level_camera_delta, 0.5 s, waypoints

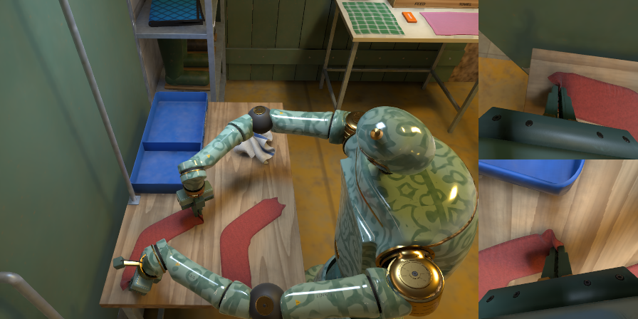R -137 982 682, 0 100 -1, 89 1 45, 4. L -301 979 435, -52 85 7, 13 0 99, 4. Base. Camera 1796, 0 72 69, 100 -1 0

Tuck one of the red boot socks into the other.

R498504498500500500502 L500504504500500499502 B500500500
